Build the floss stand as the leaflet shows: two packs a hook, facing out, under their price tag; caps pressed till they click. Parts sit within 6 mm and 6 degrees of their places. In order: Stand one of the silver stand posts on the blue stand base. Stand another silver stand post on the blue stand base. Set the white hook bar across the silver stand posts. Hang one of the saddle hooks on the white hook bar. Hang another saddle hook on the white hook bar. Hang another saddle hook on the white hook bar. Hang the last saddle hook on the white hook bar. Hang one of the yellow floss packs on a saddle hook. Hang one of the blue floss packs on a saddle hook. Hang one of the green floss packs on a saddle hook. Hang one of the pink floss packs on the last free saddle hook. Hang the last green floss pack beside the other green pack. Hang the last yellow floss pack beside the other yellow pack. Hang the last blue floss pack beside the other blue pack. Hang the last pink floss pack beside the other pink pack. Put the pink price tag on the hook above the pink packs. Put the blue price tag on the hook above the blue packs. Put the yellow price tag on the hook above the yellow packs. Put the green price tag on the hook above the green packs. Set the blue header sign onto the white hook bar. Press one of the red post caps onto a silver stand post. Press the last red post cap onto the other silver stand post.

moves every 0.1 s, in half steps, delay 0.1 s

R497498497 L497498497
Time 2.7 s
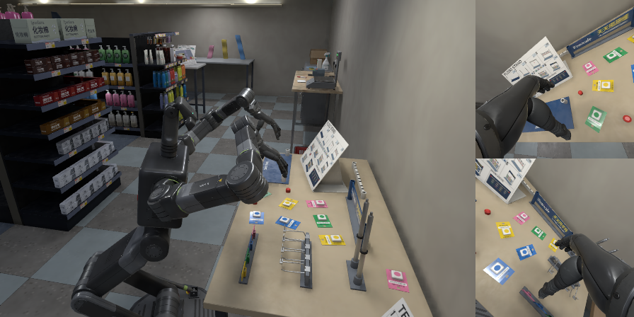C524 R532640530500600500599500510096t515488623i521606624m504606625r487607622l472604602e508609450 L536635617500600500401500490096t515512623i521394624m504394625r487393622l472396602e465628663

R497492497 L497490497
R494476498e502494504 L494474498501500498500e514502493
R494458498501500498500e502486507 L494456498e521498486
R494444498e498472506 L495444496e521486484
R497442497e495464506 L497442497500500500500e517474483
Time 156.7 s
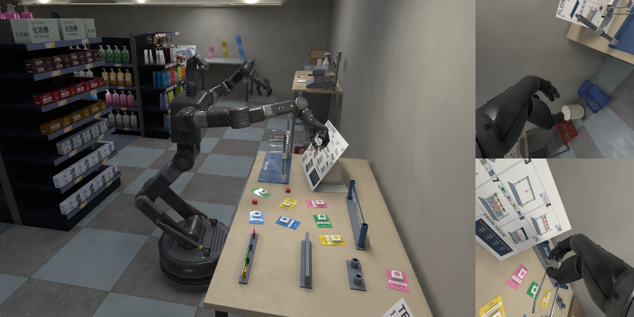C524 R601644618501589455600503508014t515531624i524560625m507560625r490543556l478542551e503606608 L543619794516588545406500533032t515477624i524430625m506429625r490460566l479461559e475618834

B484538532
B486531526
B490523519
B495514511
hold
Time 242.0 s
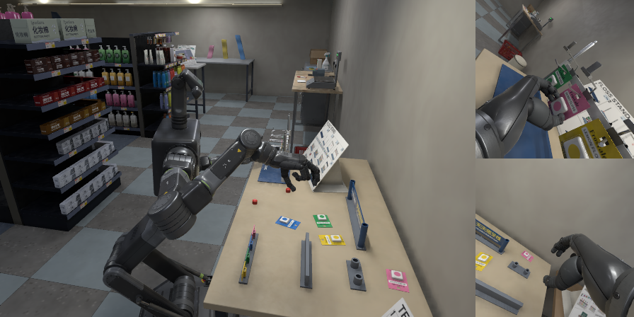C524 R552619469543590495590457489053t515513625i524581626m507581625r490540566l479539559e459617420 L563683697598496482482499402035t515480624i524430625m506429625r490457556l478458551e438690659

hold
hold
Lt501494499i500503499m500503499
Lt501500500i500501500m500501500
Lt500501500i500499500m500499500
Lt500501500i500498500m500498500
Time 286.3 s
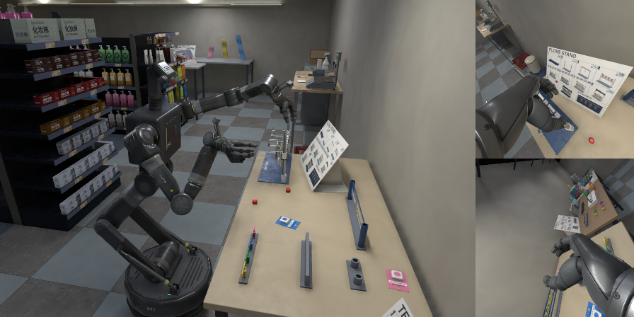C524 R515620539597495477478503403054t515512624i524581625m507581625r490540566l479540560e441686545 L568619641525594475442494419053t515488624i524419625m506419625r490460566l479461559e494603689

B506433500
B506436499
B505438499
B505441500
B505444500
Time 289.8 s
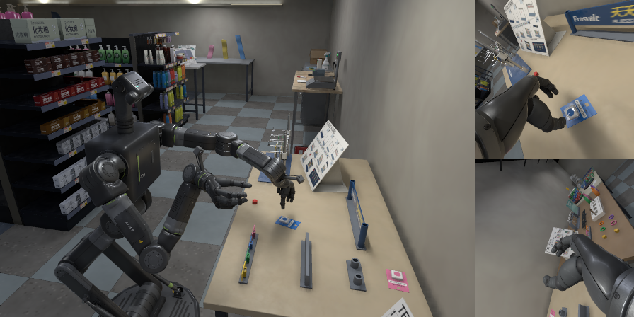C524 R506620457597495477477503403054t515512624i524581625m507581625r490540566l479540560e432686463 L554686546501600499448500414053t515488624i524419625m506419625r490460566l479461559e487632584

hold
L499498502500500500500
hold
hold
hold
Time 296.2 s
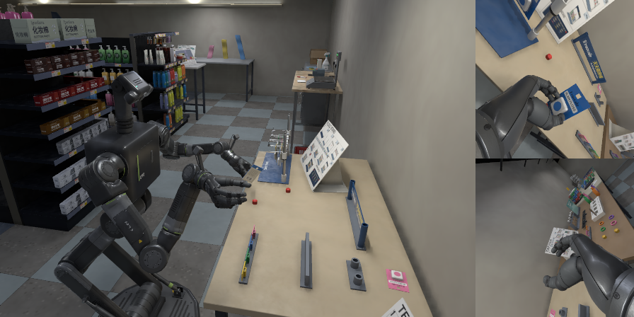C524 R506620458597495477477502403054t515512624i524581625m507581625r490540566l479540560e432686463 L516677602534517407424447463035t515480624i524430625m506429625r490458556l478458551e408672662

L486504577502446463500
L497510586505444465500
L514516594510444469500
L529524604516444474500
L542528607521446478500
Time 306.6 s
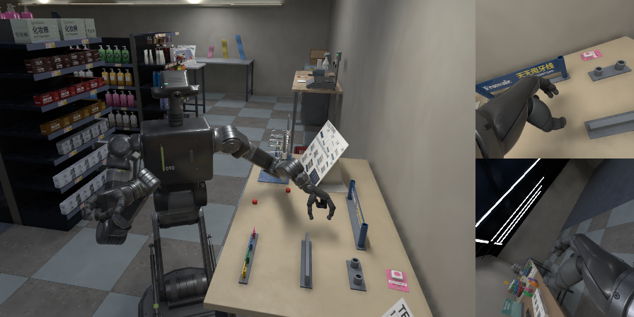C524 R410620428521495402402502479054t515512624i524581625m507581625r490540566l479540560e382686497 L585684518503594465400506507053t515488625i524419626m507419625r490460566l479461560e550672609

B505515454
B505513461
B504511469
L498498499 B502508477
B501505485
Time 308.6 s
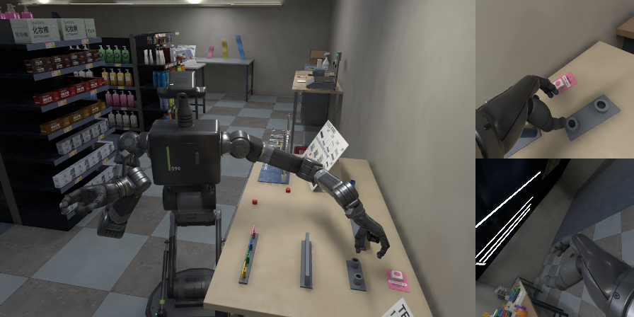C524 R393620434502495400400502498054t515512624i524581625m507581625r490540566l479540560e379686507 L619689472498599488404501530053t515488625i524419626m507419625r490460566l479461560e579651563

L584506457514502496500e469526387
L566508461513504497500e470512395
L551504469508502496500
L530500483505500497500
hold
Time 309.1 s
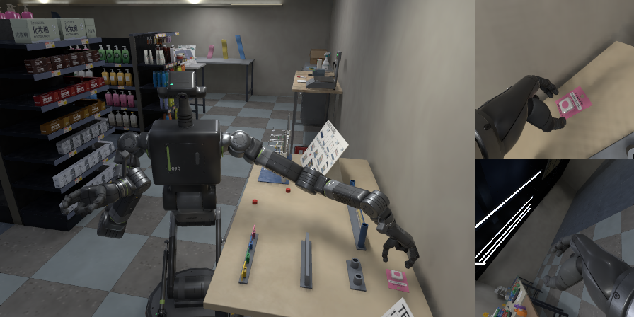C524 R393620433502495400400502498054t515512624i524581625m507581625r490540566l479540560e379686507 L639691464498600499405499531053t515488625i524419626m507419625r490460566l479461560e574652538

hold
hold
hold
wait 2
L496494502
hold
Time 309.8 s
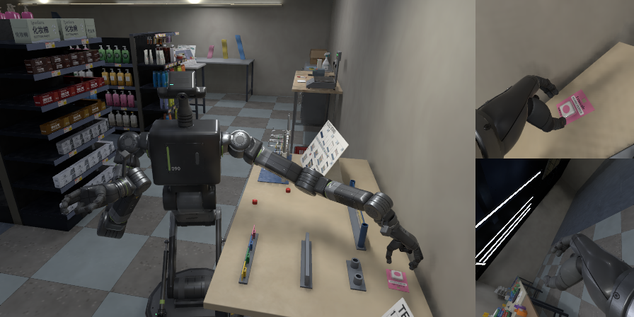C524 R393620434502495400400502498054t515512624i524581625m507581625r490540566l479540560e379686507 L641691463500600500405500531053t515488625i524419626m507419625r490460566l479461560e573652536

hold
hold
L499516502
L499534502
L499542502501500498500
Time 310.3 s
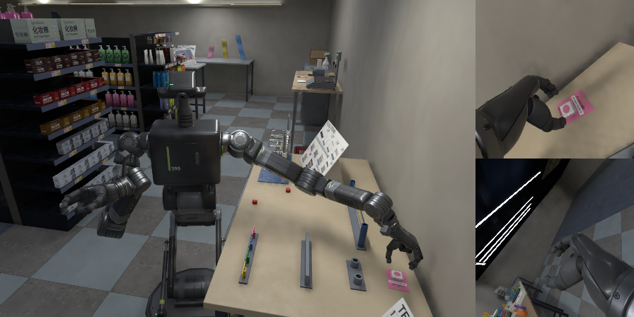C524 R393620434502495400400502497054t515512624i524581625m507581625r490540566l479540560e379686507 L641692463500600500405500531053t515488625i524419626m507419625r490460566l479461560e573652536

L499534502
L496532502
L497530503498500499500
L499516502
hold
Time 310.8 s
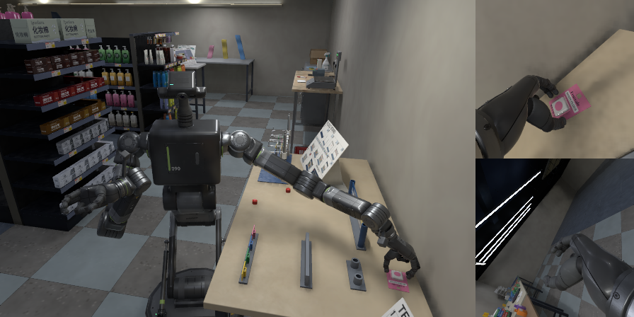C524 R393620434502495400400502497054t515512624i524581625m507581625r490540566l479540560e379686507 L641702463500600500405500531053t515488625i524419626m507419625r490460566l479461560e572656536

hold
hold
Lt500495500i500505500m500505500
hold
Lt500495500i500505500m500505500
Lt500496500i500506500m500505500
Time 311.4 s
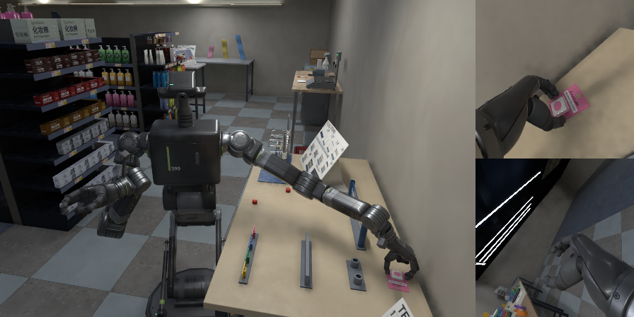C524 R393620434502495400400502497054t515512624i524581625m507581625r490540566l479540560e379686507 L641703463501600500405501531045t515484625i524424626m507423625r490460566l479461560e572656536

Lt500496500i500506500m500505500
Lt500496500i500506500m500505500
Lt500499500m500505500
Lt500500499i499501500m500502500
Lt500495499i499503499
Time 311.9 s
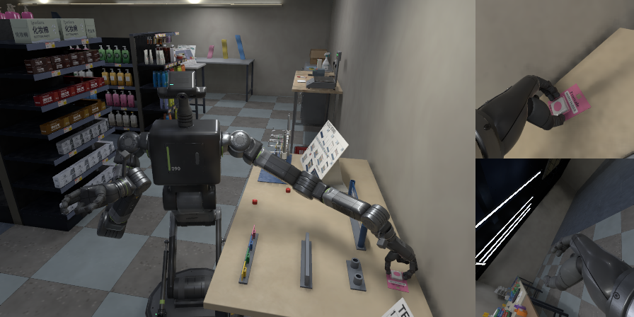C524 R393620434502495400400502497054t515512624i524581625m507581625r490540566l479540560e379686507 L641703463501600500405501531037t515482625i524430626m507429625r490460566l479461560e572656536

Lt501489498i499505499m500502499r500500497l500500498
Lt501486498i499506499m500504499l501500497
Lm499504498
Li499507498m499505498r500500497l501499497
Li500508498
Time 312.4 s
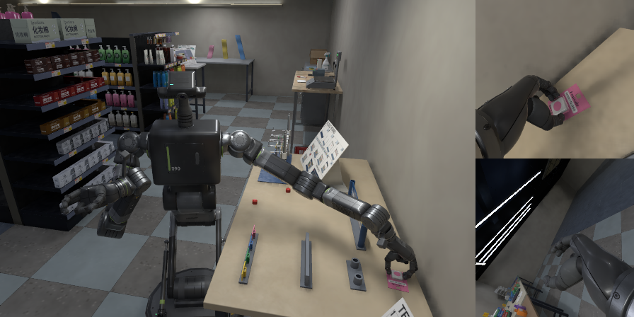C524 R393620434502495400400502497054t515512624i524581625m507581625r490540566l479540560e379686507 L641703463501600500405501531035t515480624i523430626m506429625r490460563l479461557e572656536

Lr500500497l500500498
Lm500505499r500500497l500500498
hold
L499494502i499507499r500499497l500500498
L497470500
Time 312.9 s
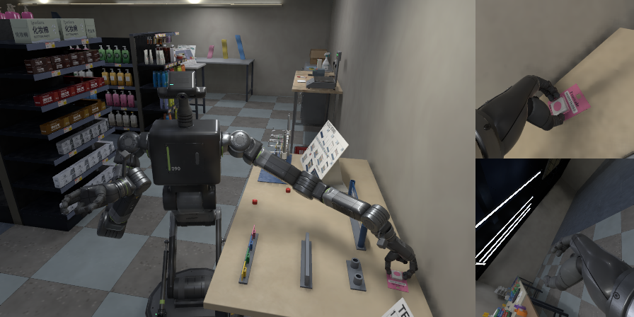C524 R393620434502495400400502497054t515512624i524581625m507581625r490540566l479540560e379686507 L641703463501600500405501531035t515480624i524430625m506430625r491460559l479460554e572656536

L493442505l500499498
L475418518494498501500r499499499
L452414536489496501500
L440436544487496500500
L439464543487498500500r500499499l500499499
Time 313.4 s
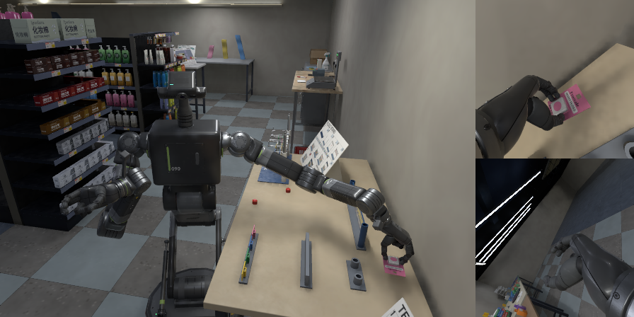C524 R393620433502495400400502497054t515512624i524581625m507581625r490540566l479540560e379686507 L635687467501600495404502529035t515480624i524430626m506430625r490459557l479459552e575654544

L440482542487498503500
L437484542487496503500
L424480549485494503500
L411478559480494502500
L401476571479494501500
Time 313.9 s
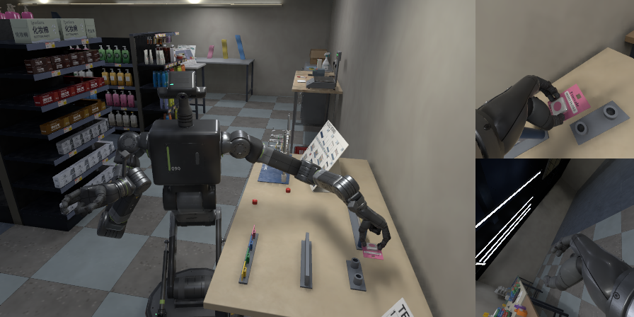C524 R393620434502495400400502497054t515512624i524581625m507581625r490540566l479540560e379686507 L618682477501598482403506525035t515480624i524430626m506430625r490458556l478458551e577656565

L395474577479494501500
L406476571480494502500
L426480556483494502500
L453488532
L479496514497498500500
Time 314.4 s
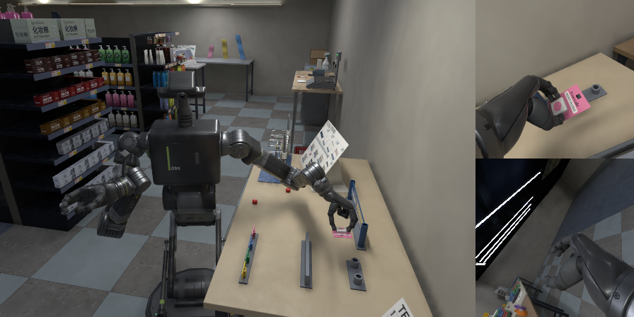C524 R393620434502495400400502498054t515512624i524581625m507581625r490540566l479540560e379686507 L596676493503594465402510519035t515480624i524430626m506430625r490458556l478458551e566672582

hold
hold
hold
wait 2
L497498497
hold
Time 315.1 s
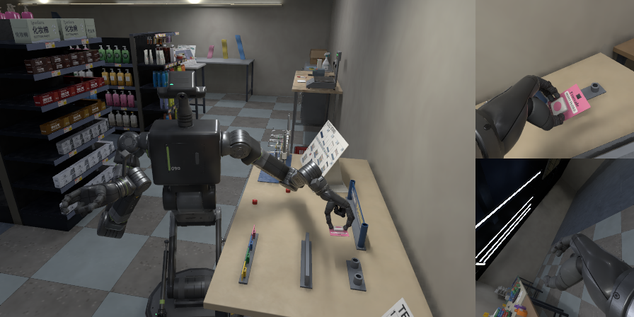C524 R393620434502495400400502497054t515512624i524581625m507581625r490540566l479540560e379686507 L595676494503594465402510519035t515480624i524430626m506430625r490458556l478458551e564674583

hold
hold
hold
L498498499 B499497505
B497493514
B494488524
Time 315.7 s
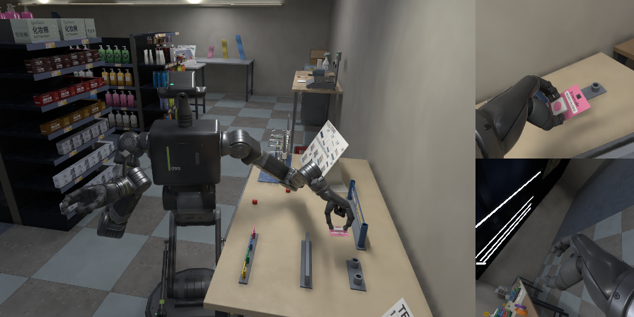C524 R394620433503495400400502496054t515512624i524581625m507581625r490540566l479540560e379686507 L595677495503594465402510518035t515480624i524430626m506430625r490458556l478458551e564674584

B492484533
B491479542
B490475550
B488471558
B487467565
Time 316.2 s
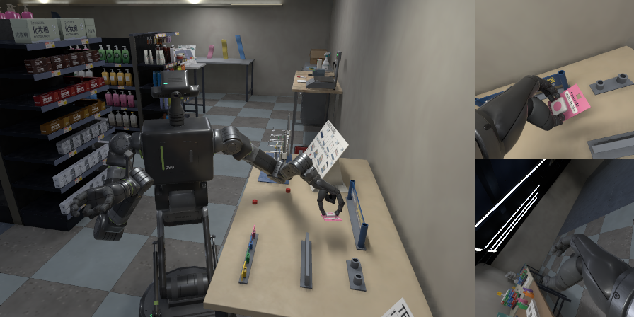C524 R403620431518495402402502482054t515512624i524581625m507581625r490540566l479540560e378686502 L593676521508594466401510503035t515480624i524430626m506430625r490458556l478458551e551673602

B486464571
B485462576
B484460579
B484458582
B483457584
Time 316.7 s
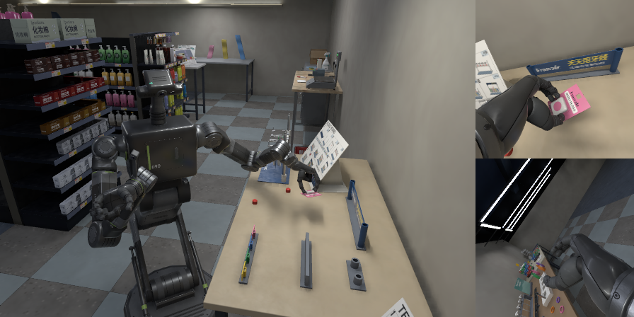C524 R421620430543495410410502456054t515512624i524581625m507581625r490540566l479540560e378686492 L580676568517594469403510476035t515480624i524430626m506430625r490458556l478458551e519673633

Lt500488498i499507498r500499500 B483457585
B484458583
B484459581
B485461577
B485462575
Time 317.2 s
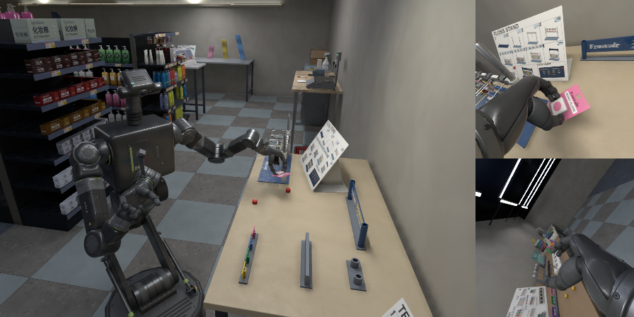C524 R440620434568495427427502431054t515512624i524581625m507581625r490540566l479540560e381686480 L550676613525594476415510448035t514480624i524430625m506430625r490457556l478458551e472674658

B486465569
B487468563
B489472556
B490476548
B491480540
